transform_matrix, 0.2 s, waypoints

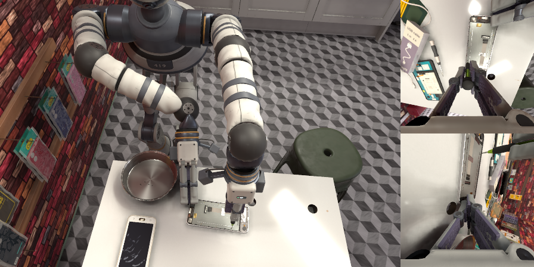R 579 156 23, 82 11 -55, 55 8 83, 0. L 633 269 90, 17 2 -98, -98 -3 -17, 11. Camera 891 196 745, -59 -3 -81, -8 100 2
right matrix: -0.135 0.549 0.825 0.579 0.991 0.079 0.110 0.156 -0.004 0.832 -0.554 0.023; gripper: 0.000
left matrix: 0.030 -0.985 0.172 0.633 -0.999 -0.027 0.021 0.269 -0.016 -0.172 -0.985 0.090; gripper: 0.011

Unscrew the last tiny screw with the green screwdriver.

right matrix: -0.138 0.559 0.817 0.579 0.990 0.083 0.111 0.156 -0.006 0.825 -0.565 0.020
left matrix: 0.802 -0.574 0.164 0.632 -0.584 -0.812 0.015 0.270 0.124 -0.108 -0.986 0.085; gripper: 0.000
